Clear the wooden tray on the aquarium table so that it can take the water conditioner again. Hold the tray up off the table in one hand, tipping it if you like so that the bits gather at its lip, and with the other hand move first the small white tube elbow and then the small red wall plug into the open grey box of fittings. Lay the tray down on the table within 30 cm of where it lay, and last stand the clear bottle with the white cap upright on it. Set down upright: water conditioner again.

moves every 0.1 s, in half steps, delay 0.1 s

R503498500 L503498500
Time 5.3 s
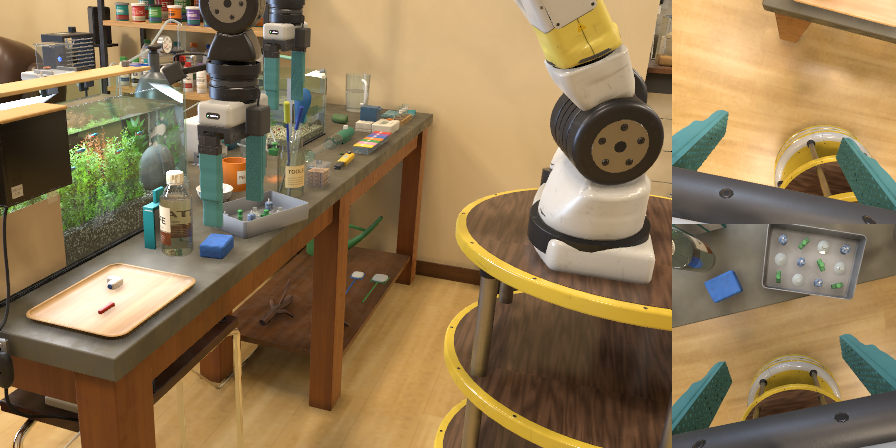C520 R477562595500600500533500594110e562472581 L469579476500600500533500594110e545465474

L500504503501496502500
L495514509505490503500
L490524516509482505500
L485532520514474507500
L484538524516472507500
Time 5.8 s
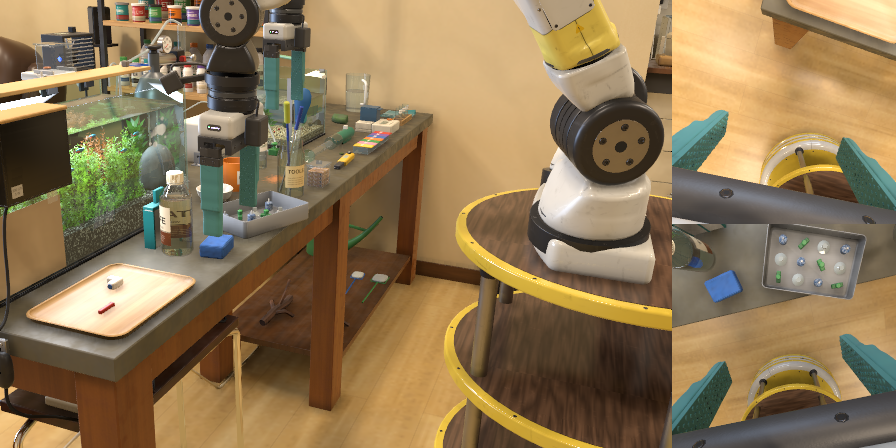C520 R477562595500600500533500594110e562472581 L467584479496600506520494598110e543467474

L482540525516470507500
L482540525515470508500
L481538524515470508500
L482538525518470509500
L482538525518472509500
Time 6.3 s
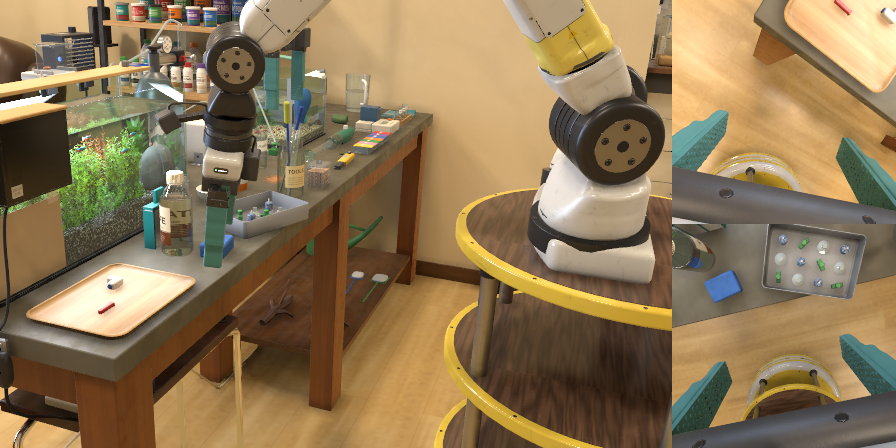C520 R477562595500600500533500594110e562472581 L461596486486597519493480598110e537471471

L482538523515472508500
L481538524515470508500
L481538524515470508500
L482538523515470508500
L481538521516470510500
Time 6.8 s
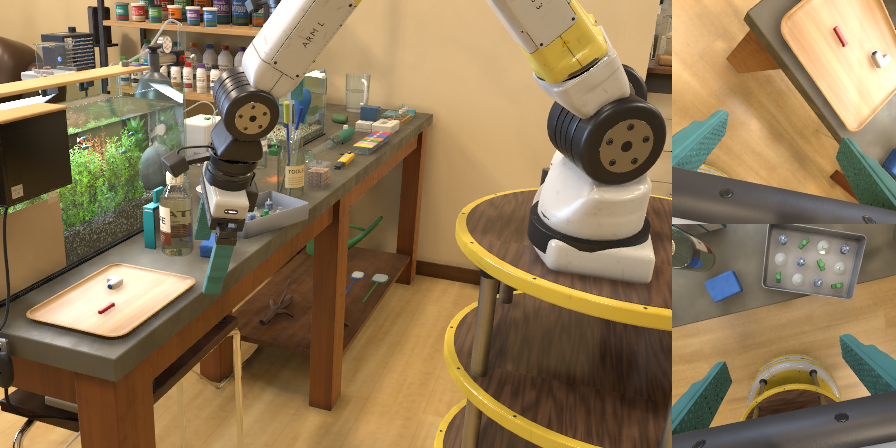C520 R477562595500600500533500594110e562472581 L455607492472592527468465588110e531477467

L479538522518472509500
L479538522516472507500
L482538523515470508500
L482538523515470508500
L481536521516470510500
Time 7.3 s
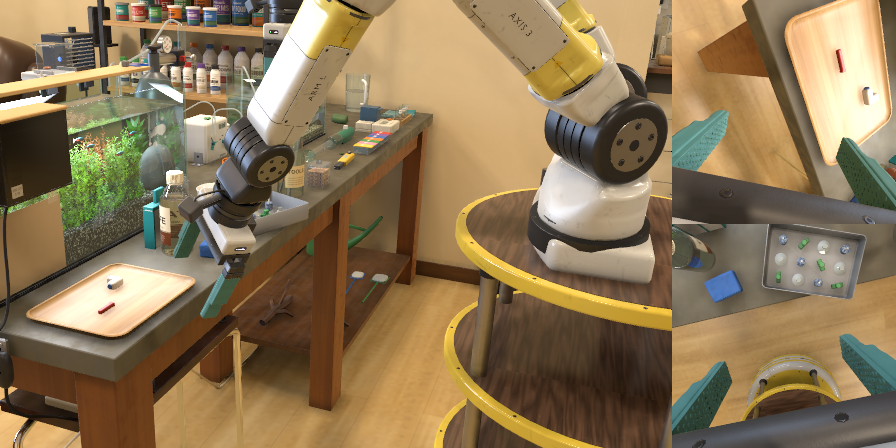C520 R477562595500600500533500594110e562472581 L449619498457585530448450569110e525489454

L481536521516470510500
L481538521516470507500
L481538521516472507500
L480536519516472510500
L480536519516470510500
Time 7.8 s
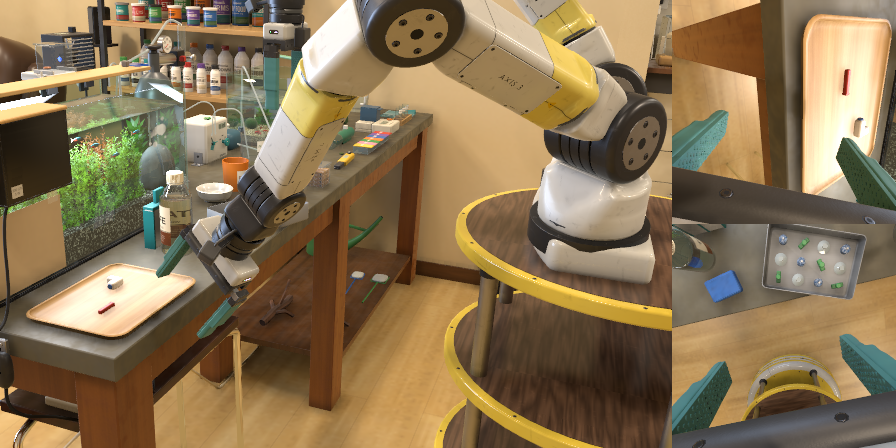C520 R477562595500600500533500594110e562472581 L443630504443577528436437544110e520512438

L483534520515472508500
L487528516512476508500
L491520510509482505500
L495512507505490503500
hold
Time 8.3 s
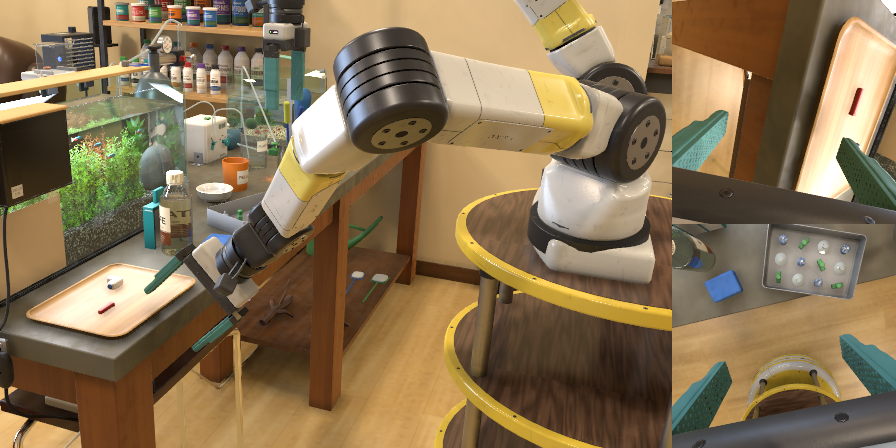C520 R477562594500600500533500594110e562472581 L439637507434571523433430524110e517531433

hold
hold
hold
hold
hold
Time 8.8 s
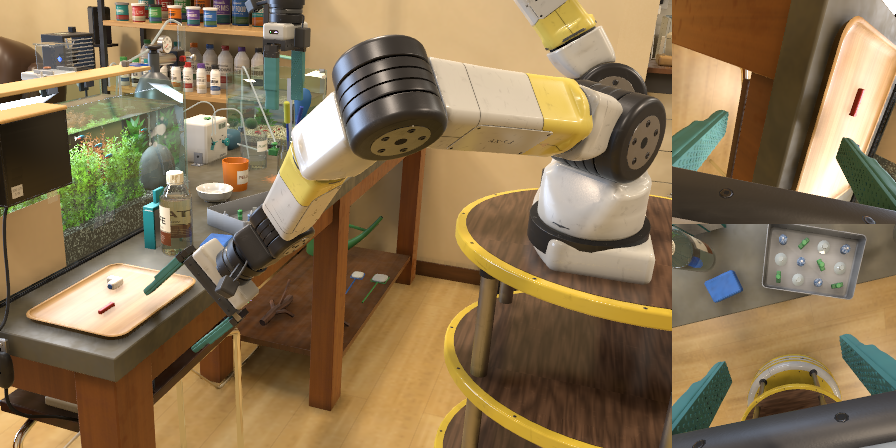C520 R477562594500600500533500594110e562472581 L439637507433571523433429524110e517531433

L504498502
hold
hold
hold
L501508502
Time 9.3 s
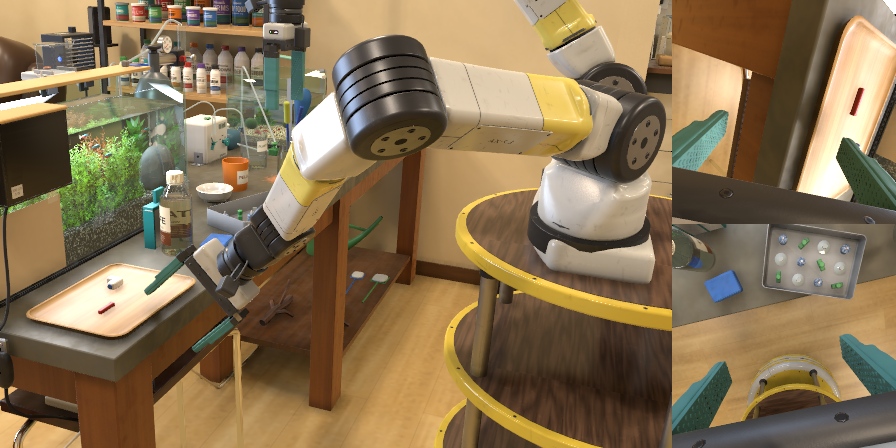C520 R477562594500600500533500594110e562472581 L439637507433571523433429524110e517531433

L501518502
L503522500
L503520500
L507512496
L515502496e505512491
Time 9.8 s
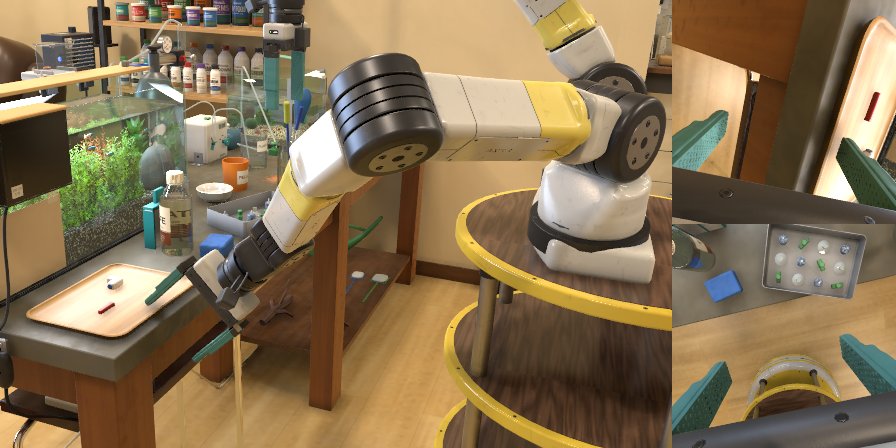C520 R477562594500600500533500594110e562472581 L439642507433571523433429524110e516536432

L526498494
L535498489
L543498485
L547498484
L547498484
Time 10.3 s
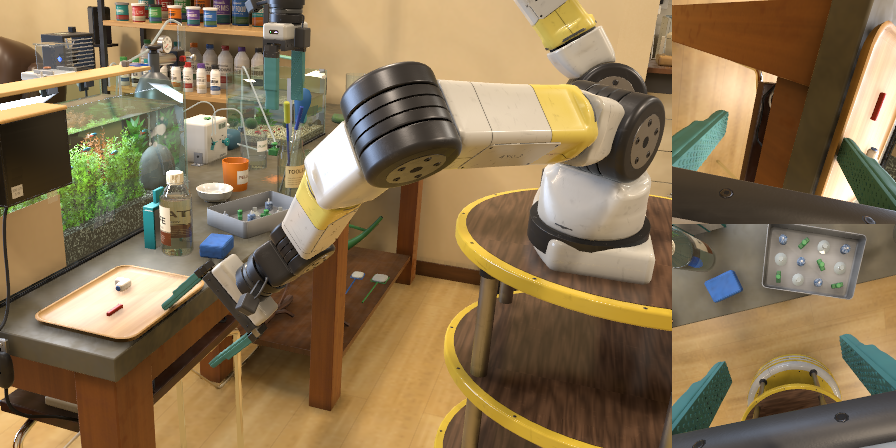C520 R477562594500600500533500594110e562472581 L449642504433571523433429524110e521537426

L545498486
L541500487
L535500489
L522500495
L509500498
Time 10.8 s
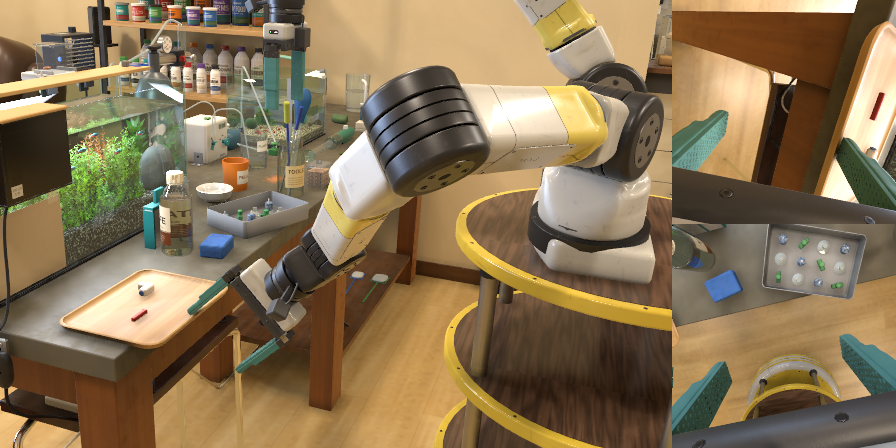C520 R477562594500600500533500594110e562472581 L458642500433570523434429524110e525537421

hold
hold
L497490503504500507495e508522488
L491480505506500516485e519540476
L485474507508500525500
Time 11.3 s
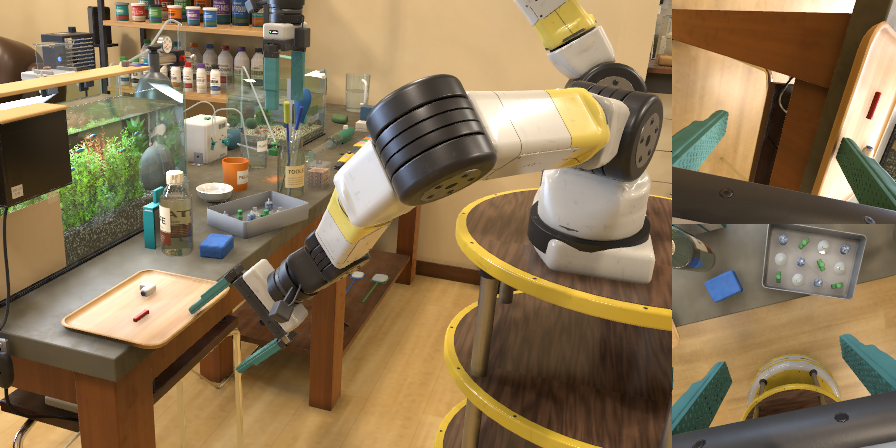C520 R477562594500600500533500594110e562472581 L457640501429566525438425522110e528541418

L482476510511500529476
L481480508512500534500
L481486508511500535490
L481488508512500534500
L481488508514500535490
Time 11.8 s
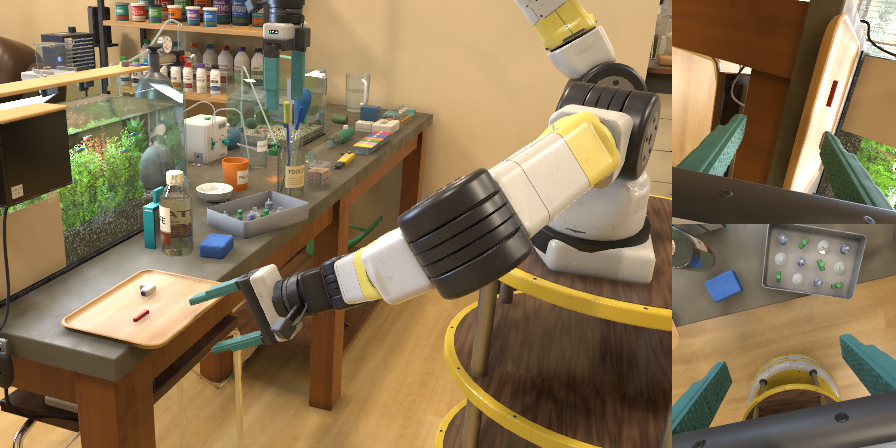C520 R477562594500600500533500594110e562472581 L451636503413539531463408513076e538565411

L482488507512500537500
L485488507512500534490
L485488507512500534500
L484488508511500532478
L478492511508500522500e498544525
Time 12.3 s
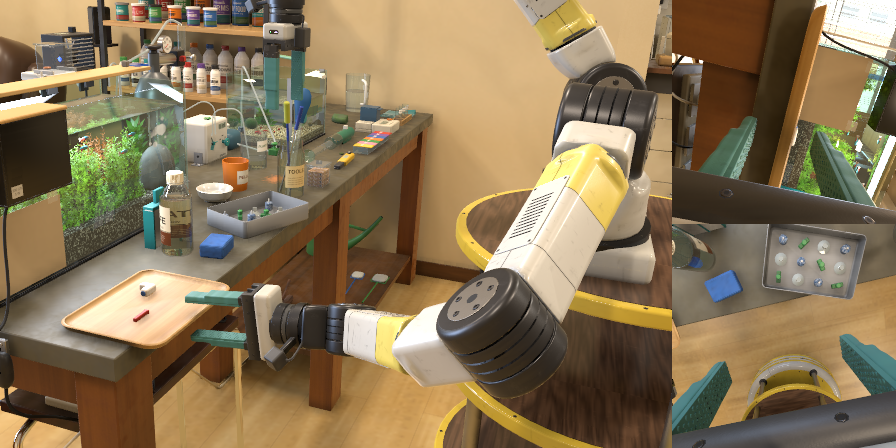C520 R477562594500600500533500594110e562472581 L446633505406506533494400502036e549591413

L473494512503500513500e468506524
L482496510e470496517
Le488498507
hold
L503496500500500500466
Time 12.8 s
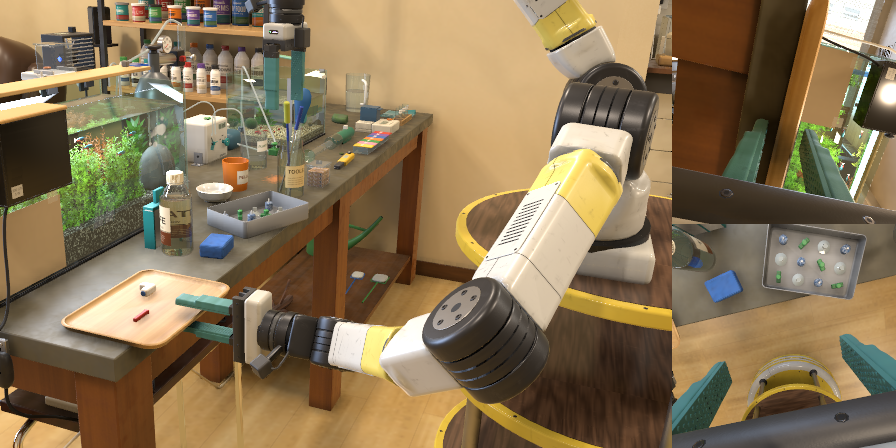C520 R477562594500600500533500594110e562472581 L442633506406500533500400500034e545591416

hold
L501498502
hold
hold
hold
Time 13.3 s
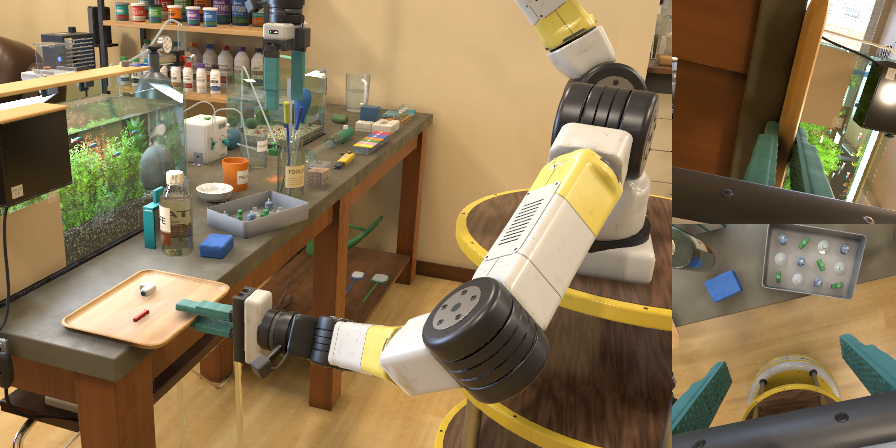C520 R477562595500600500534500594110e562472581 L442633506406500533500400500012e545591416

hold
hold
hold
hold
L503496500
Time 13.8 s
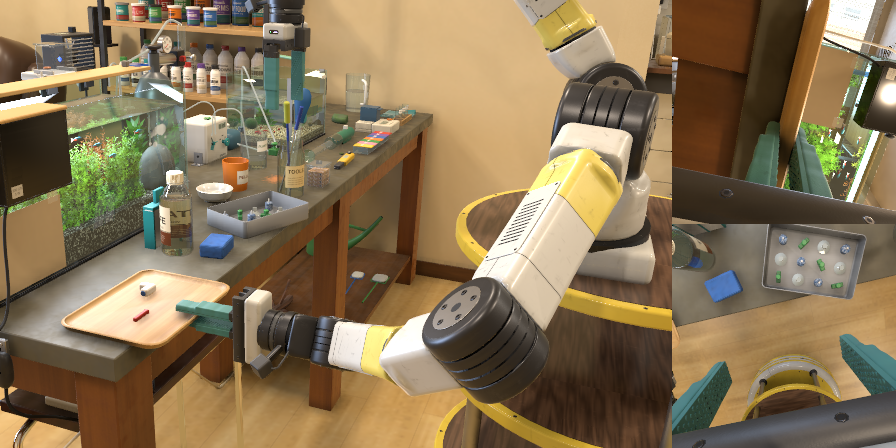C520 R477562594500600500533500594110e562472581 L442633506406501533499400500012e545591416

hold
hold
R499508496500492500497 L505474506
R495518488500484500491 L513450513501504502500
R490528482500476500500 L529444528501508502500
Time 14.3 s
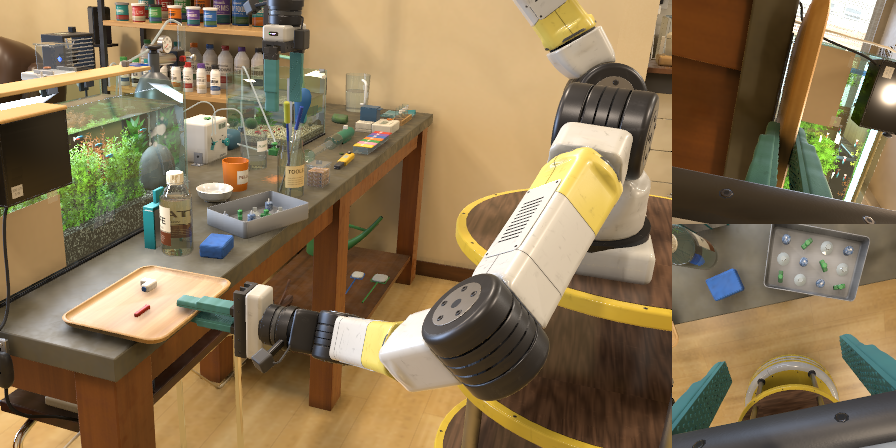C520 R477564593500600500528500596110e561473580 L443628507406501534499400500012e544588415

R488532476498470501486 L544450547500514503500
R487536475498466501500 L555458563500518503500
R487538475500466500494 L560468572501520502500
R485538473500466500500 L560474578501520502500
R485538473501466502494 L559478581500520503500
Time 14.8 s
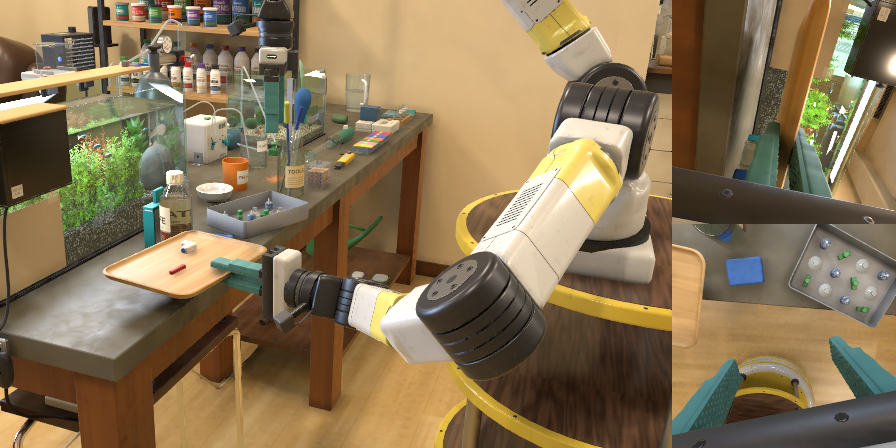C520 R472575586501600500496500600090e555478580 L457618525413501549499400500012e541583414

R485536473500466503500 L559478581501522502500
R487536472500466500494 L558480579501522502500
R487536475500466500500 L546484565501516502500
R485538473500466500494 L533488546501512502500
R485538473498466501500 L520492525
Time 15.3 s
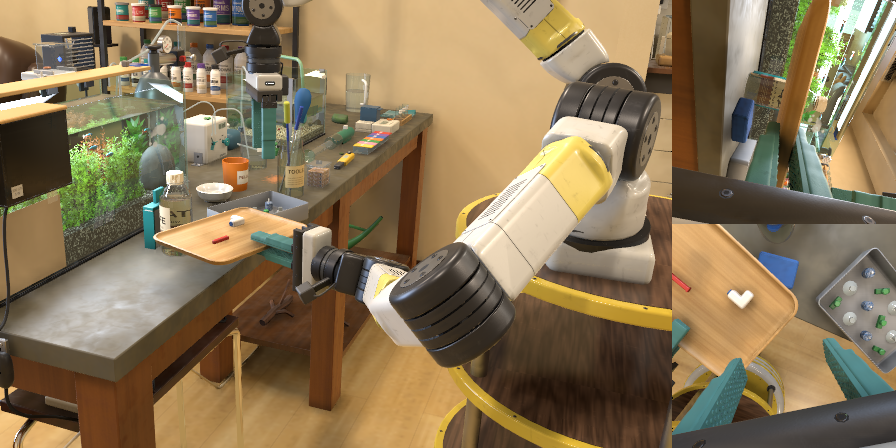C520 R467586578501600500464500593072e549484579 L470614543422501563499400500012e535582419

R485538473498466501494
R487536475500466500500
R487536475500466500495 L500496500
R487536475500466503500
R488534476500470503500
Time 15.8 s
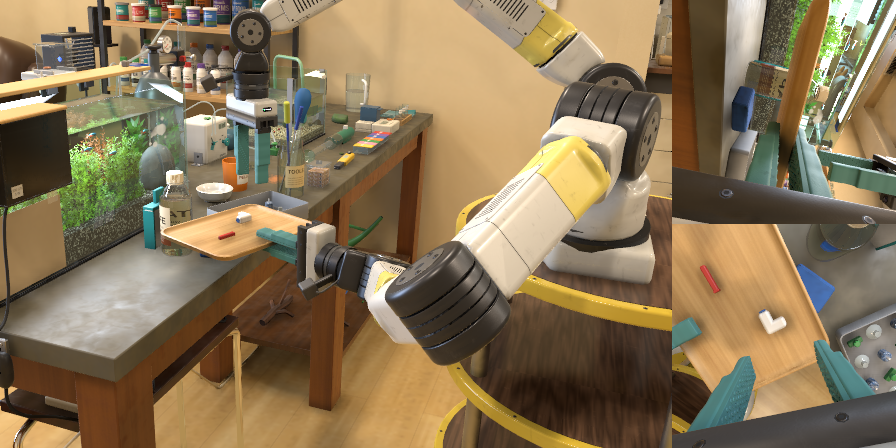C520 R463596570500600500435500576061e543491578 L471614544423501563499400500012e534582420

R490526482500476500500
R494518487500484500500
R498506494500492500500
R502500499500498500497
hold
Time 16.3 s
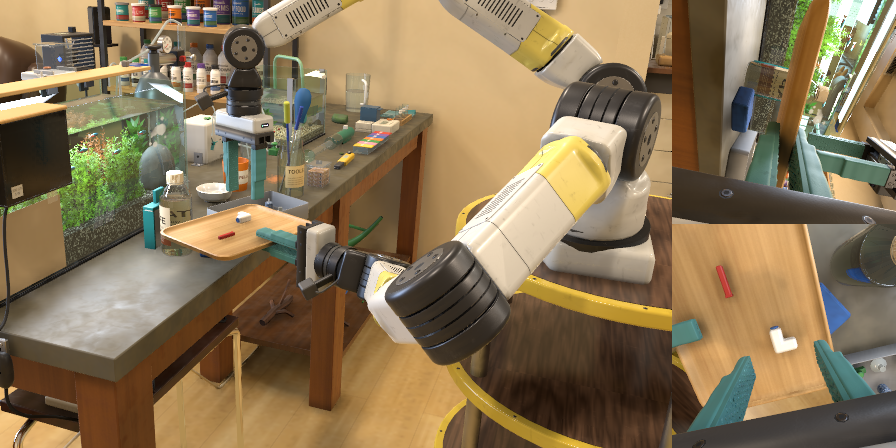C520 R461601567500600500426500567061e540495577 L471614544423501563499400500012e534582420

hold
hold
hold
hold
R504498502
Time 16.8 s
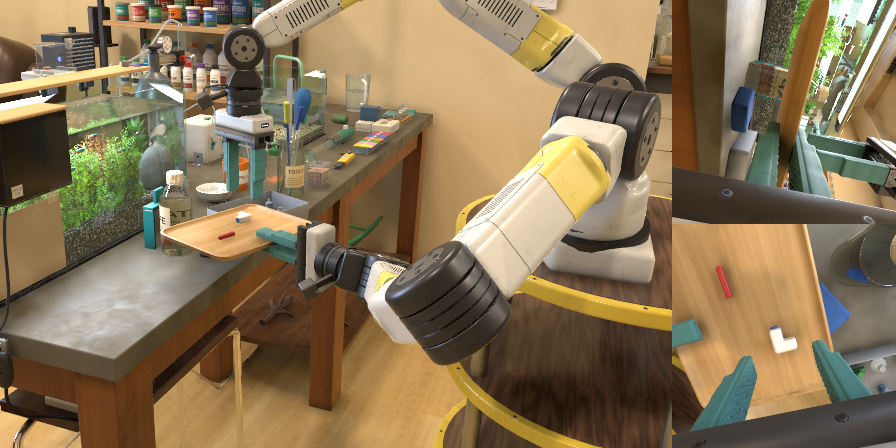C520 R461601567500600500426500567058e540495577 L471614544423501563499400500012e534582420

R505498503
R505498503
hold
hold
R500514500500498500493
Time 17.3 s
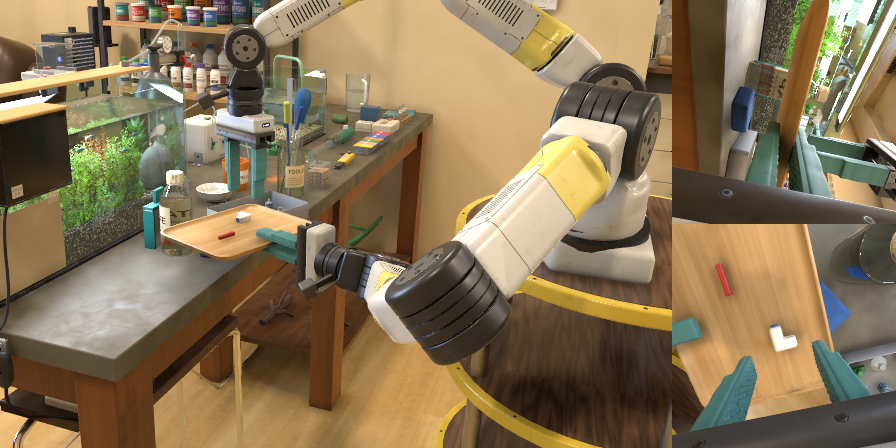C520 R461601567500600500426500567058e540495577 L471614544423501563499400500012e534582420

R497530497500498500489
R497540497
R499542498
R502536499
R503526500
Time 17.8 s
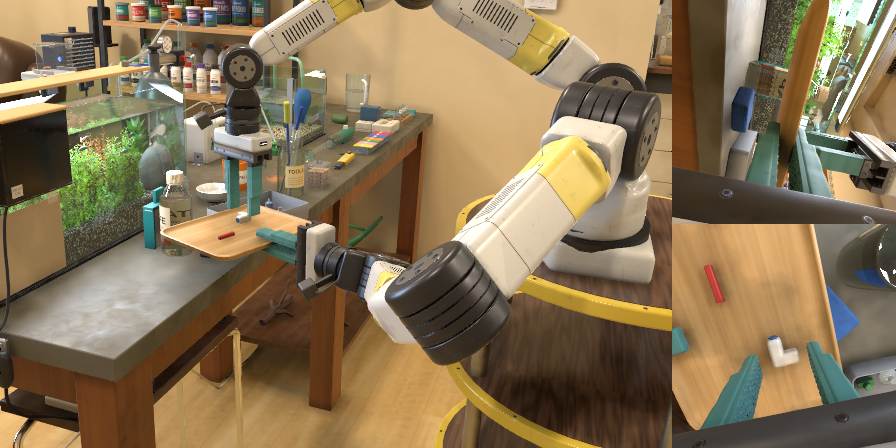C520 R460611567501600500425500566047e537500577 L471614544423501563499400500012e534582420

R504514502
hold
hold
R502496499498498501460
R502498499498498501460
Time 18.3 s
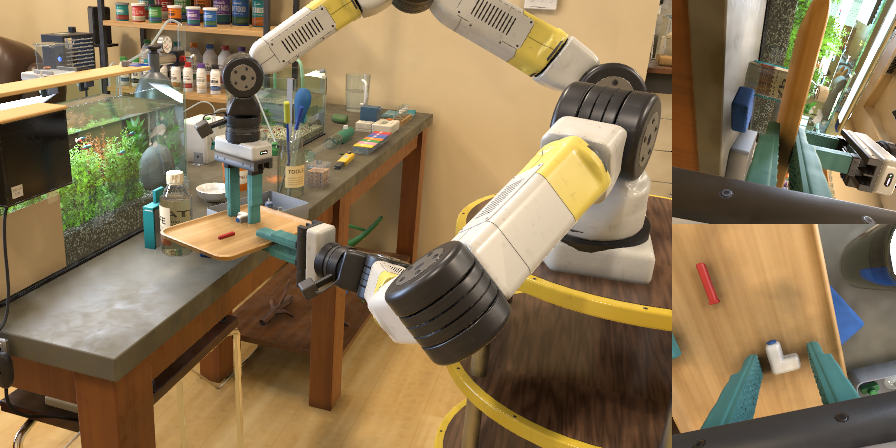C520 R460613567500600500425500566047e537501577 L471614544423501563499400500012e534582420

R501498502500500500460
hold
hold
R504498502500500500472
hold
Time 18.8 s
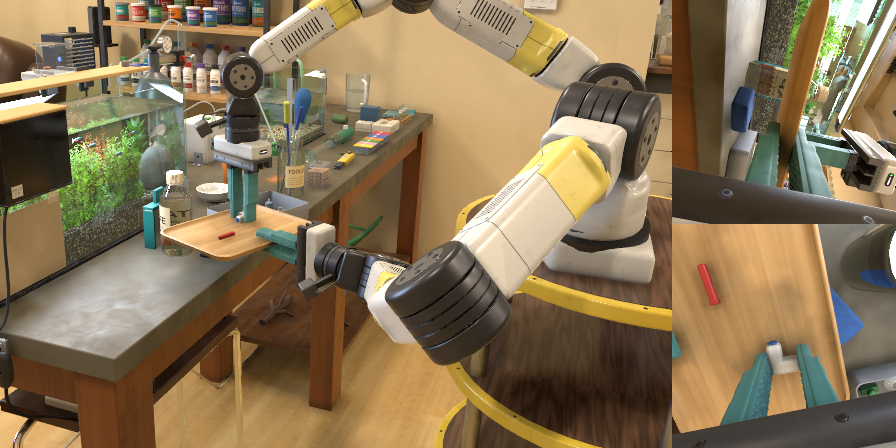C520 R460613567501600500425500566027e536501577 L471614544423501563499400500012e534582420

hold
hold
hold
hold
R502480509
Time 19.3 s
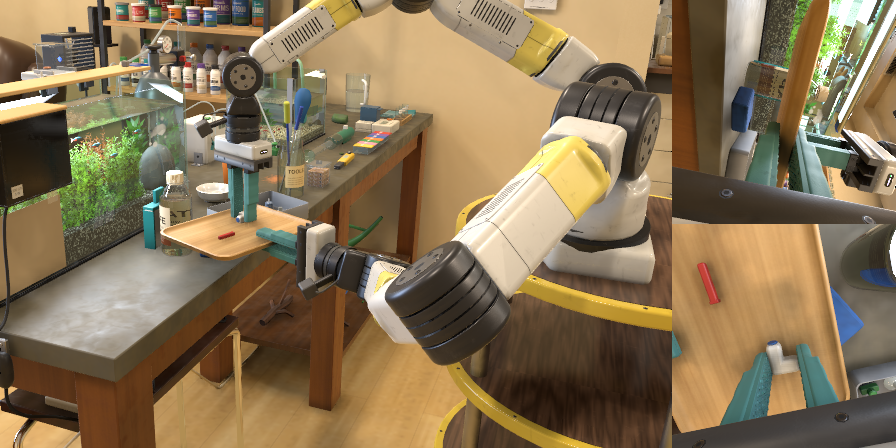C520 R460613567501600500425501566027e536501577 L471614544423501563499400500012e534582420

R499462521500498500500
R498462548500490500500
R496474573500480500500
R494488590498476501500
R494500593498474501500
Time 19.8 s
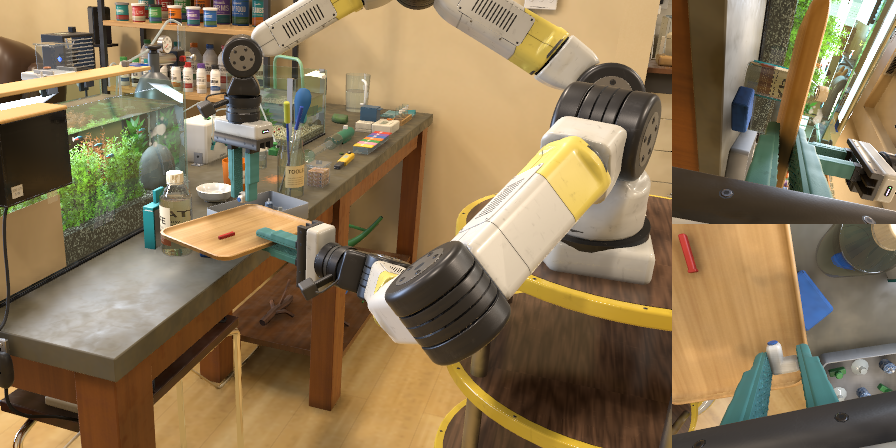C520 R459606582500600500417500556027e539500586 L471614544423501563499400500012e534582420

R495508595500474500500
R494514593501476502500
R494518590501476502500
R495520585500478500500
R497516565500484500500
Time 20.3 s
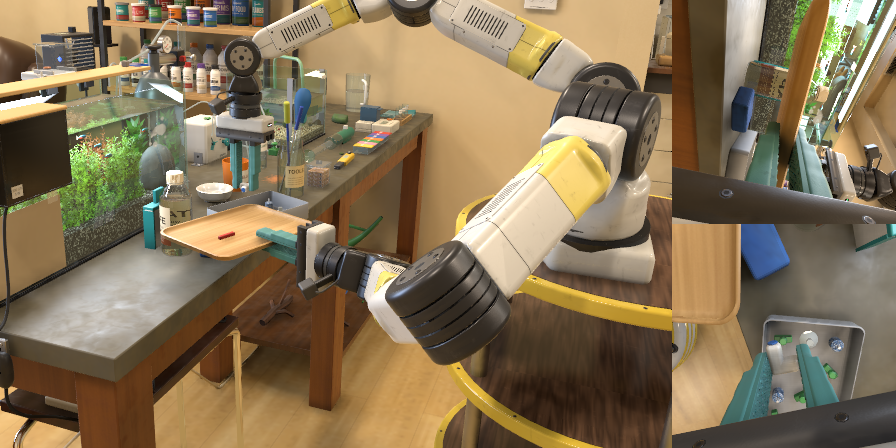C520 R456610607501600499406501535027e538510598 L471614544423501563499400500012e534582419

R497512544501490502500
R501504523501494502500
hold
hold
hold
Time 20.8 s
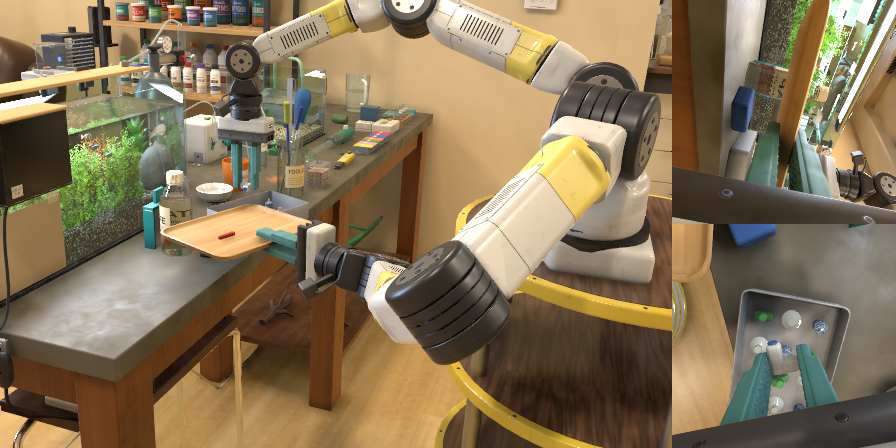C520 R456612613500600500404500530027e538513601 L471614544423501563499400500012e534582419

hold
hold
R502498499
hold
hold
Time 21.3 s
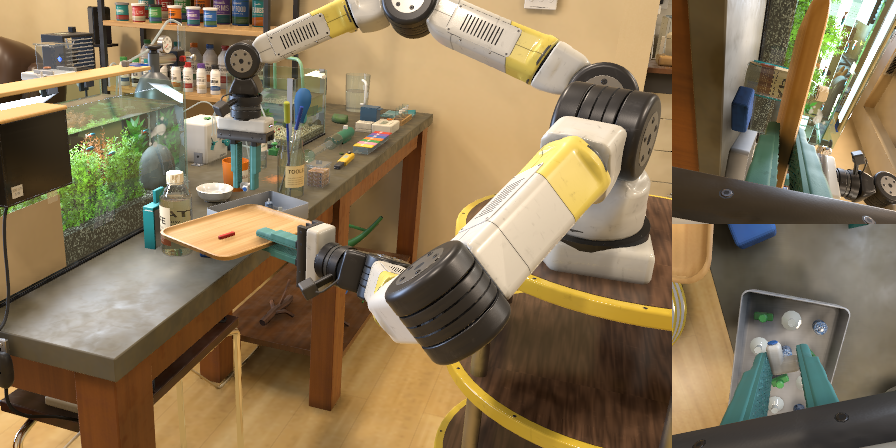C520 R456612613500600500404500530027e538513601 L471614544423501563499400500012e534582420

hold
R503518500
R503538500
R504552502500502500500
R504556502
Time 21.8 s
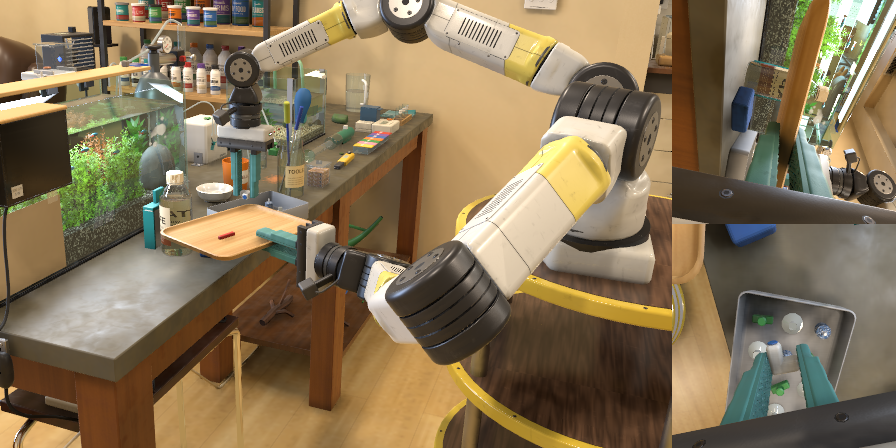C520 R456619613500600500405500530027e537517601 L471614544422501563499400500012e534582419

R504550499
R503538500
R503530500
R503526500500500500510
R503514500500500500508
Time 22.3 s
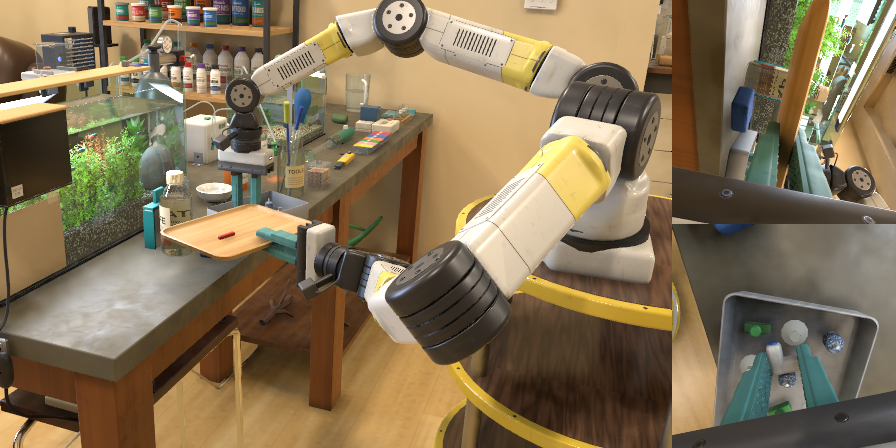C520 R456630613501600500405501530027e535524601 L471614544423501563499400500012e534582419

R502504499
hold
hold
hold
hold
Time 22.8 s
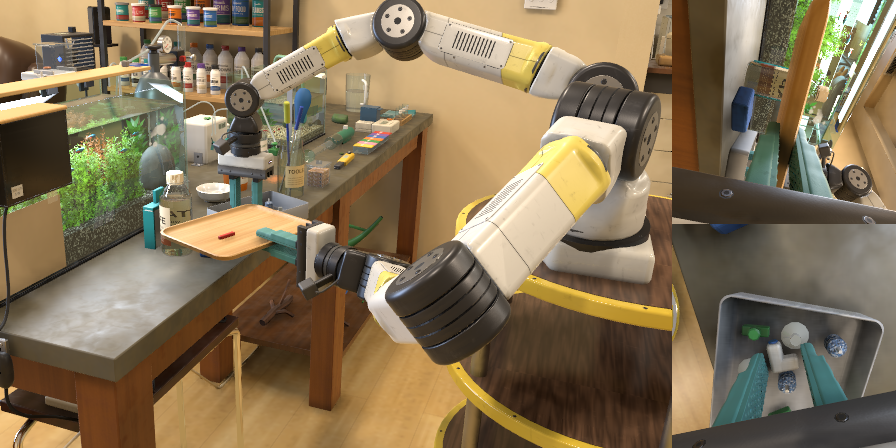C520 R456631613500600500405500530035e535524601 L471614544423501563499400500012e534582419

hold
R503474500
R503448500
R503424500
R502410493500502500500
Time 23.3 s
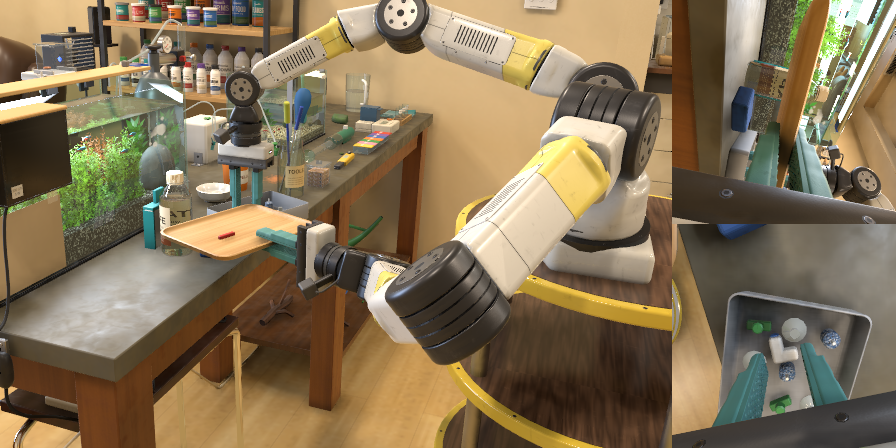C520 R456621613500600500405500530035e536518601 L471614544423500563499400500012e534582419

R503412469500506500500
R503428441500508500500
R502456418500512500500
R503480404500516500500
R502490399500516500500
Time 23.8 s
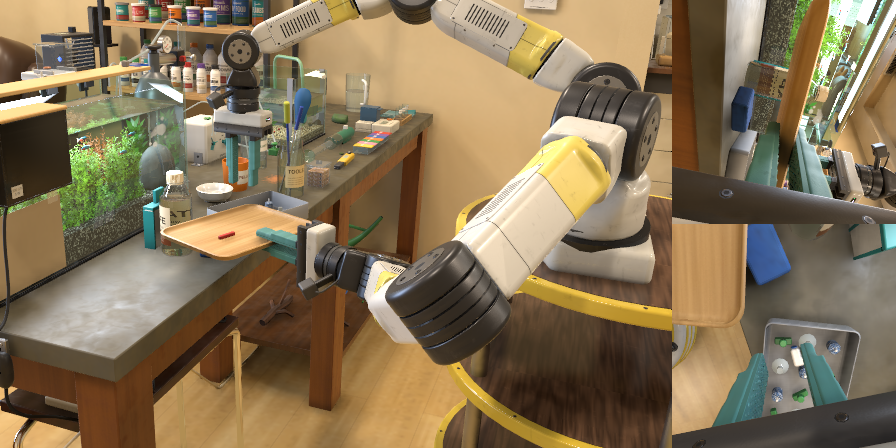C520 R456605595500600500408500540035e539505592 L471614544422501563499400500012e534582420

R502490399500516500500
R502492399499516498500
R501490398500516500500
R502490397498514501500
R502488399498514501500
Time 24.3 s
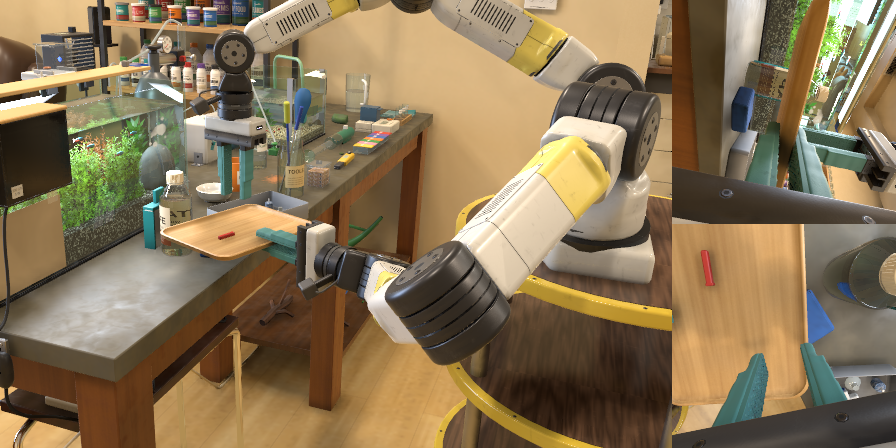C520 R456603566500600500415500553035e537500577 L471614544422500563499400500012e534582420

R503490404500516500500
R503492407500514500500
R502494428500512500500
R503494451500508500500
R502496475
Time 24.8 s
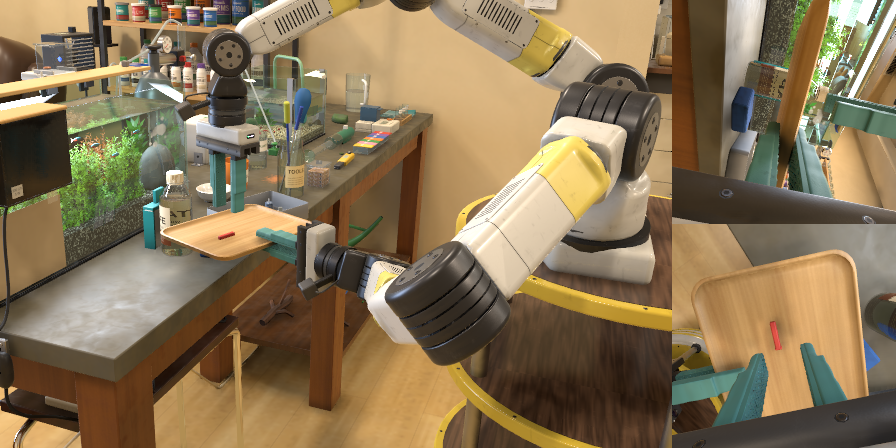C520 R456601544500600501422500563035e536500564 L471614544422501563499400500012e534582420

hold
hold
hold
hold
hold
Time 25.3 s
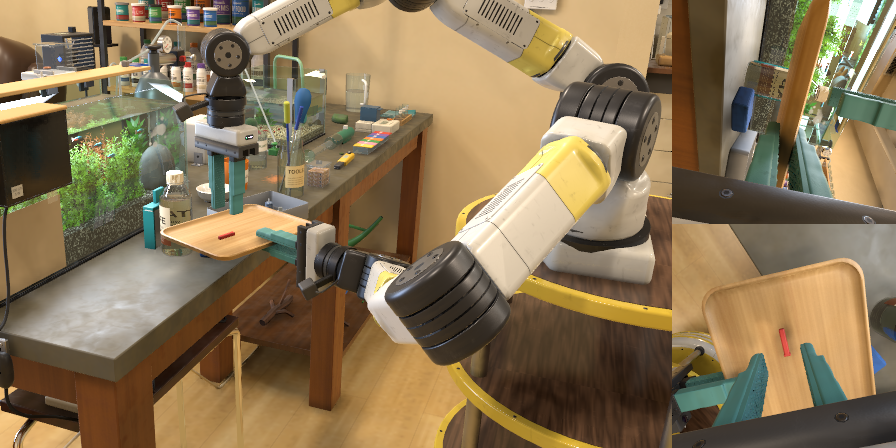C520 R456601543500600500422500563035e536500564 L471614544422501563499400500012e534582420

hold
R503498503
hold
hold
hold
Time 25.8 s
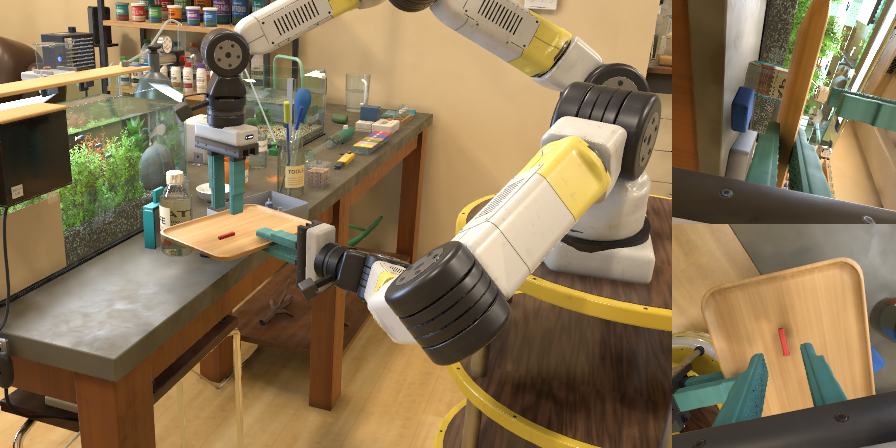C520 R456601544500600500422500563035e536500564 L471614544423501563499400500012e534582420

R503514500498502501495
R502532499498502501490
R500542500
R500542500500500500500
R502536499
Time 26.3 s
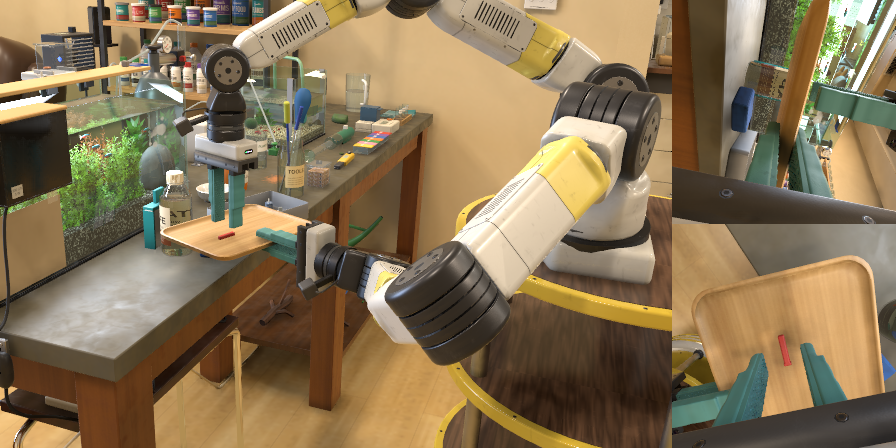C520 R456610543500600500423500564025e533504563 L471614544422501563499400500012e534582420

R503526500
R503512500
hold
hold
R503498503500500500475
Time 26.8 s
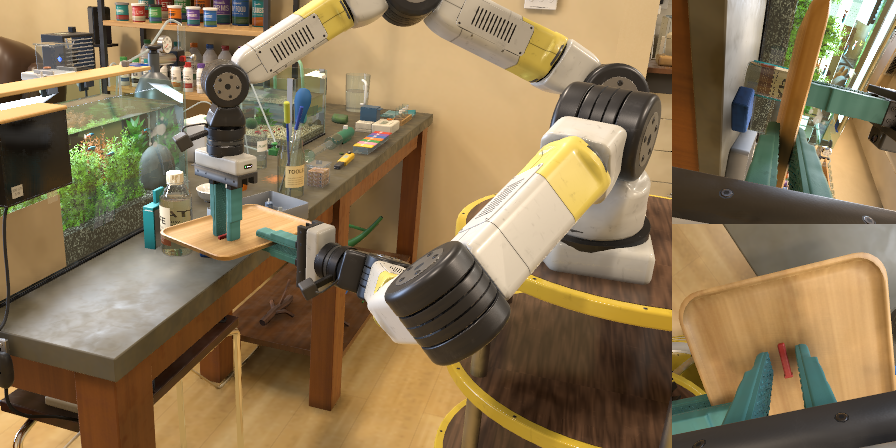C520 R456614543500600500423500564025e533506563 L471614544423501563499400500012e534582420

hold
hold
R503498500
hold
hold
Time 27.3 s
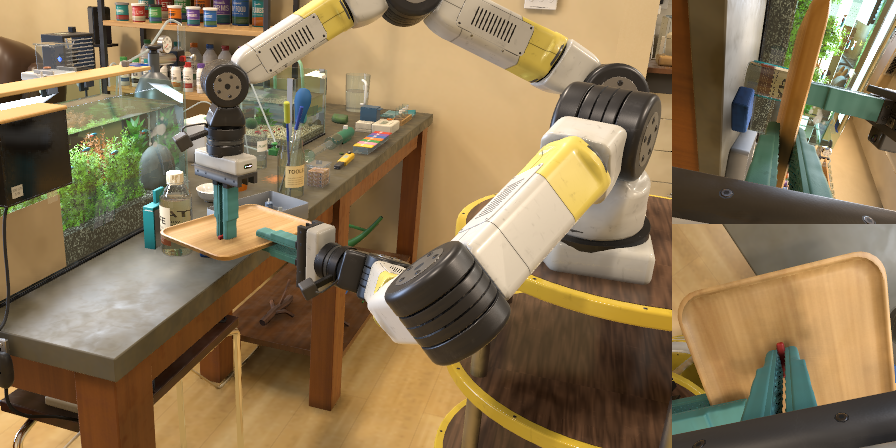C520 R456614543500600500423500564006e533506563 L471614544423501563499400500012e534582420

hold
hold
R504480515
R508462535
R510462562500502500500
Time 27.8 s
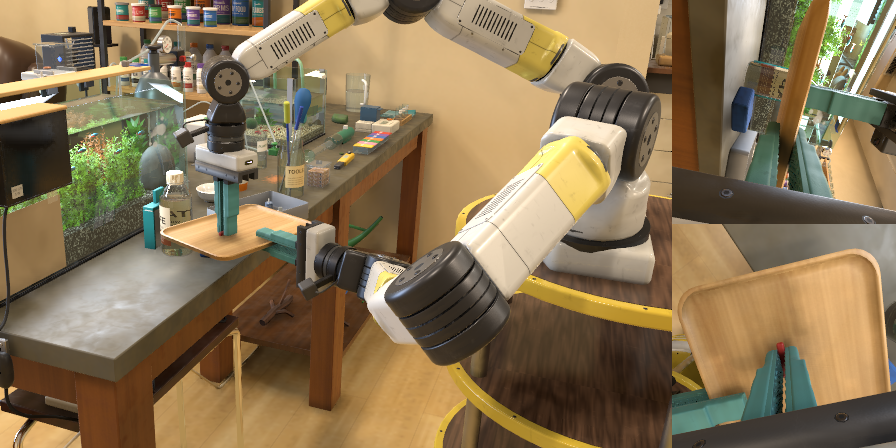C520 R456609548500600500423500564006e534503565 L471614544423500563499400500012e534582420

R512472584500506500500
R515484597500506500500
R517494602500506500500
R517498605500506500500
R517500605500508500500
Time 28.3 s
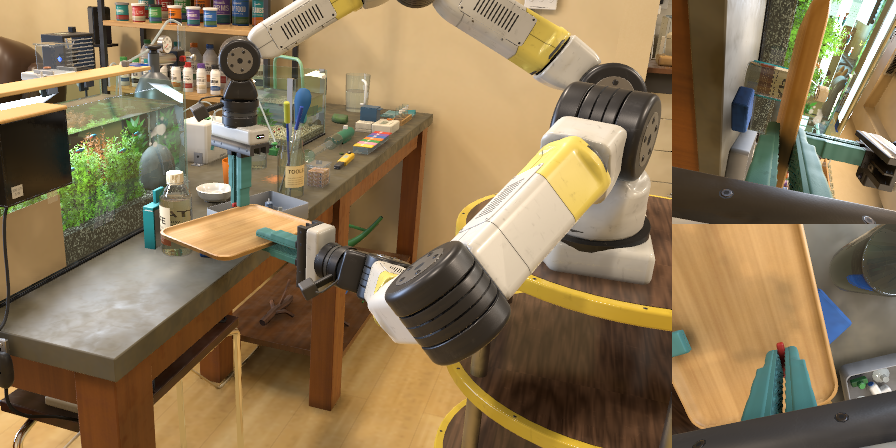C520 R460606573500600500426500568006e539498580 L471614544423500563499400500012e534582420

R516500604500508500500
R517500602500508500500
R517506602500508500500
R516512604500510500500
R516518601500510500500
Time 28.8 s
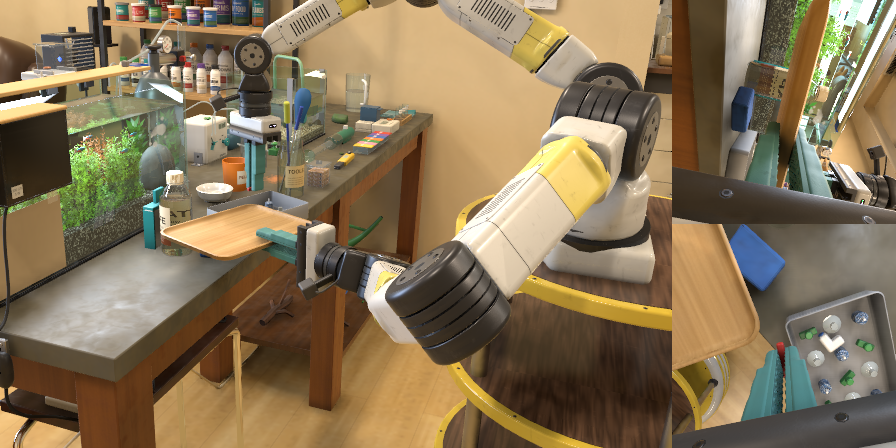C520 R463608602500600500432500574006e542500594 L471614544423501563499400500012e534582419

R515518594501510502500
R512514574501510502500
R509510552500508500500
R506506526
hold
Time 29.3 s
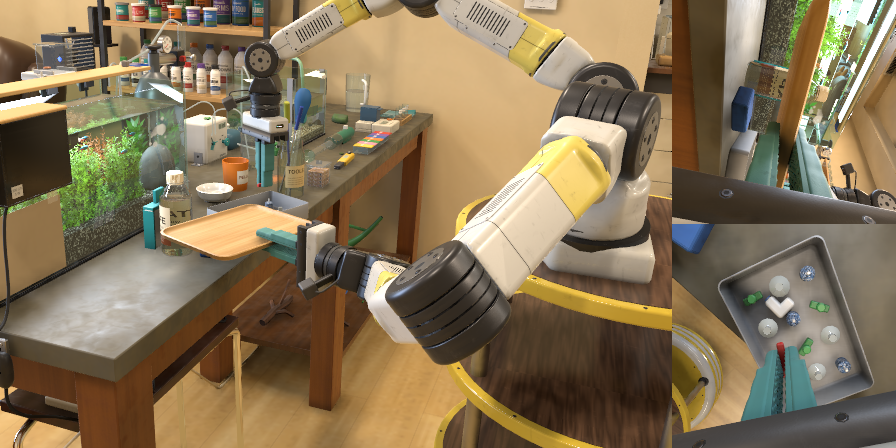C520 R466612619500600499438501579006e543505602 L471614544423501563499400500012e534582419

hold
hold
hold
R503498500
hold
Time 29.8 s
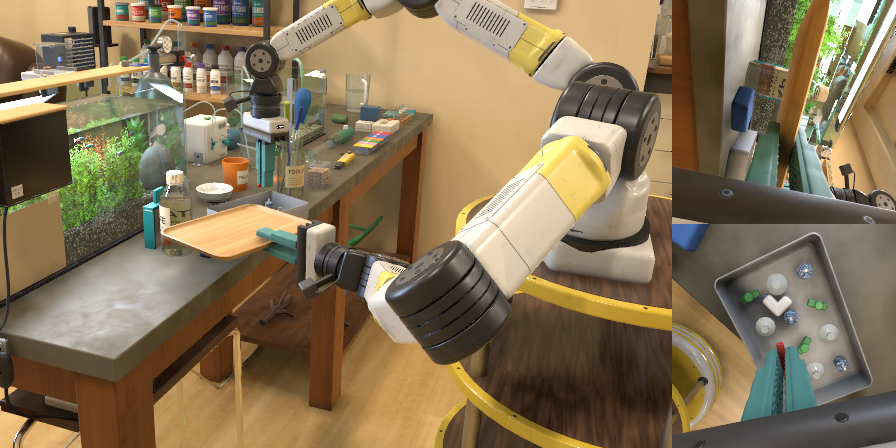C520 R466612619500600500438500578006e543504602 L471614544423501563499400500012e534582420

R502498499
hold
hold
R503498500
hold
